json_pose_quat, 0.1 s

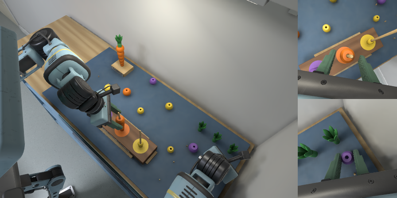R 814 -303 38, 60 2 -80, 3 -100 0, 28. L 518 -9 137, 44 -16 -88, -33 -95 1, 54. Base. Camera 449 -342 774, 27 47 -84, 88 -47 3
{"right": {"position": [0.814, -0.303, 0.038], "rotation": [0.005, -0.949, -0.015, -0.316], "gripper": 0.028}, "left": {"position": [0.518, -0.009, 0.137], "rotation": [0.045, 0.957, -0.159, 0.238], "gripper": 0.054}, "base": [0.000, 0.000, 0.000]}

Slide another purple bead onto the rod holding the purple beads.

{"right": {"position": [0.805, -0.285, 0.067], "rotation": [0.018, -0.947, -0.052, -0.315], "gripper": 0.027}, "left": {"position": [0.516, -0.005, 0.153], "rotation": [0.044, 0.957, -0.159, 0.237]}}
